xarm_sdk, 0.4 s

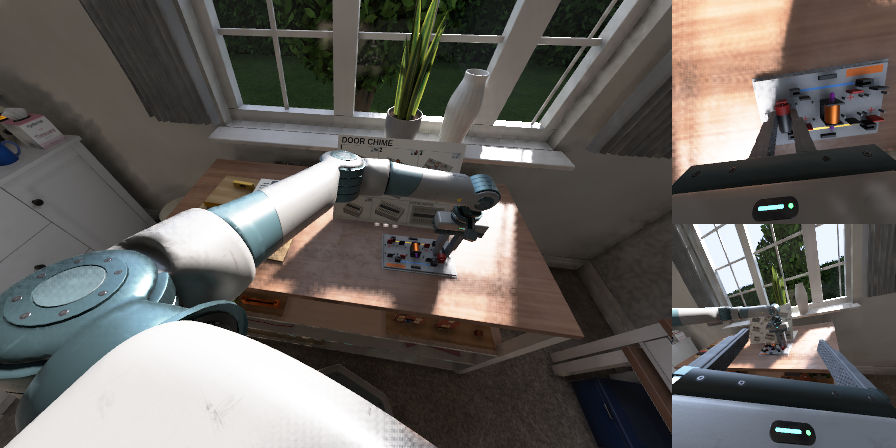R 280 -446 314, 77 63 -7, 57 -73 -38, 128. L 643 -63 29, 0 0 -100, -37 93 0, 25. Base. Head 30 50. Camera 121 36 651, 56 32 -76, 49 -87 0
right.set_servo_cartesian([279.5, -445.6, 314.1, -100.4, -67.0, -40.9])
right.set_gripper_position(850)
left.set_servo_cartesian([643.0, -63.1, 28.6, 179.9, -0.2, -158.2])
left.set_gripper_position(163)
base.move(0.0, 0.0, 0.0)
head.move(29.6, 49.6)

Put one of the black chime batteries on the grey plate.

right.set_servo_cartesian([279.7, -445.7, 314.0, -100.4, -67.1, -40.9])
left.set_servo_cartesian([642.5, -63.6, 27.5, 179.8, -0.2, -158.7])
left.set_gripper_position(262)
head.move(29.5, 49.6)
